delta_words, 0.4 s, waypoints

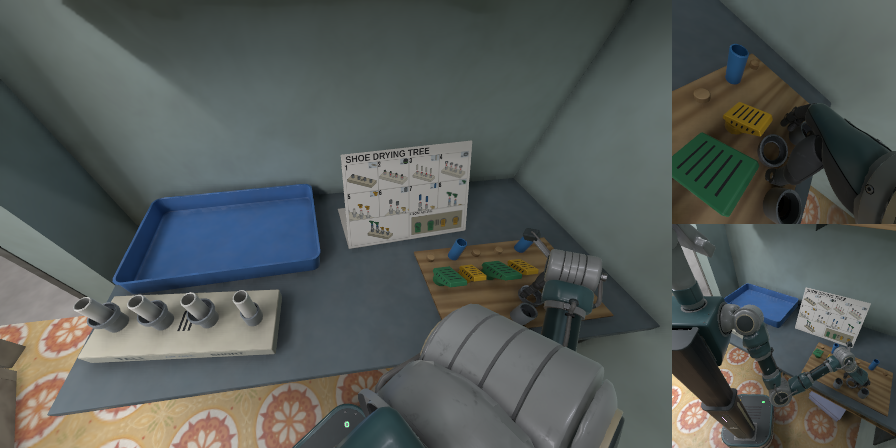R 542 603 301, -3 100 7, 96 1 27, 74, tips 15 2 124, 24 91 125, 6 91 125, -10 40 66, -22 39 60. Base. Head -37 48. Camera 1476, 0 75 67, 100 0 0

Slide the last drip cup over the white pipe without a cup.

R down 29 open 1t500500500i500500500m500500500r500501499l500501500
